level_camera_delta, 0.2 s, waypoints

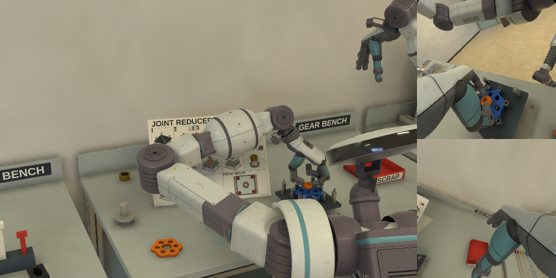R 550 500 1776, 0 100 0, -14 0 99, 119, tips 21 -13 152, 30 130 154, 6 130 155. L 351 853 1620, 1 100 -1, -98 1 19, 11, tips 25 -35 133, 26 -79 136, 9 -55 83. Base. Camera 959, 1 39 92, 100 -2 0

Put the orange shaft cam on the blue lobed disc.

R500500500m500500500 L500502499493499502489t500497498i500504499m500500500 B500500500
